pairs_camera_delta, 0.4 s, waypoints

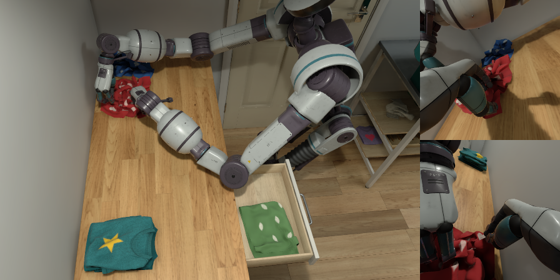R -456 -184 1540, -5 61 79, -28 76 -59, 0, tips 20 49 152, 31 59 154, 4 61 153. L -329 -163 1605, -20 40 90, 49 83 -26, 45, tips 21 -25 153, 30 -91 155, 6 -91 155. Base. Camera 2019, 5 -61 -79

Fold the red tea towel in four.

R: position x=+0 y=+0 z=+0 rotation rx=+0.1 ry=+0.0 rz=+0.0 thumb thumb_x=+5 thumb_y=+30 thumb_z=-14 index index_x=-3 index_y=-20 index_z=-11 middle middle_x=+2 middle_y=-9 middle_z=-5 | L: position x=+0 y=+1 z=+2 grip=+1 thumb thumb_x=+0 thumb_y=+0 thumb_z=+0 index index_x=+0 index_y=+0 index_z=+0 middle middle_x=+0 middle_y=+0 middle_z=+0 | base forward=+0 left=+0 turn_left=+0.0
